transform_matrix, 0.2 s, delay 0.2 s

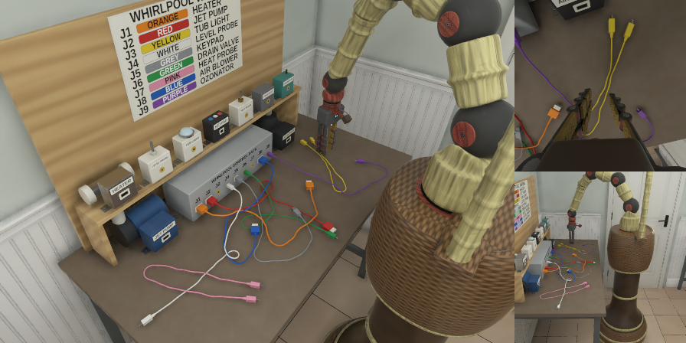R 522 -265 929, 0 0 -100, -24 -97 0, 36. Base. Camera -1 813 1777, 48 -60 -64, -78 -62 -1
matrix: 0.970 -0.242 -0.003 0.522 -0.242 -0.970 -0.004 -0.265 -0.002 0.005 -1.000 0.929; gripper: 0.036
base: 0.000 0.000 0.000

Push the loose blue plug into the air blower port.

matrix: 0.965 -0.261 -0.005 0.521 -0.261 -0.965 -0.003 -0.238 -0.004 0.004 -1.000 0.929
